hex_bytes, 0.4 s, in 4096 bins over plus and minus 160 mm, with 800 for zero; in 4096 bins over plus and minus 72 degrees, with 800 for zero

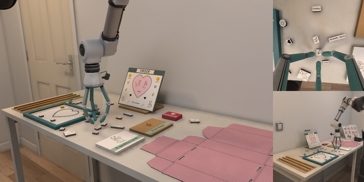R -182 351 975, 0 100 0, 39 0 -92, 26, tips 0 -19 199, 17 10 199, -17 10 199. Base. Camera 394, -1 23 97, 100 4 0

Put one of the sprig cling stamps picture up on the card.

7FF7FC88F80580C800D2E8007D07FD8118087FF7EB8037FF800800800
